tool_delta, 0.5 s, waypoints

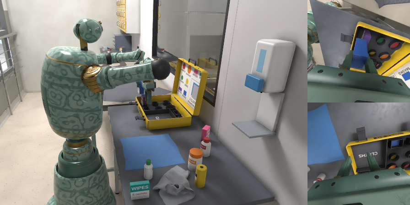R -19 492 1225, 4 100 0, -29 2 96, 45. L -77 490 1506, 8 96 -25, 95 0 32, 33. Base. Camera 663, 1 38 93, 100 -3 0

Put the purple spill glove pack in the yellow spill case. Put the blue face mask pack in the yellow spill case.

R514412501497503444500 L404514527501501508495 B500500500
